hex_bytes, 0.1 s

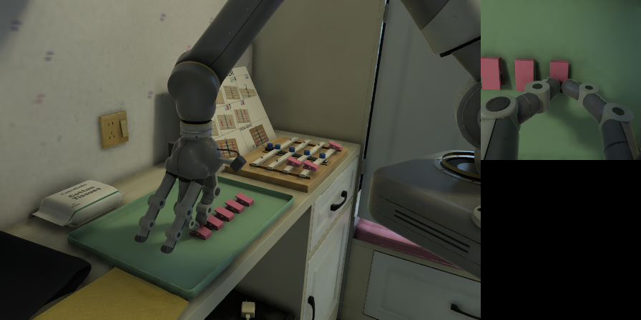R -78 375 672, -1 100 0, -51 -1 -86, 1, tips 0 -13 176, 30 125 157, 0 11 179, -30 124 157. Base. Camera 418, 1 34 94, 100 -2 0

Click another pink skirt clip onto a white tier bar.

80A7FE7E3800800800FFF8008227EA8007E28168007C77EB8007F8817800800800
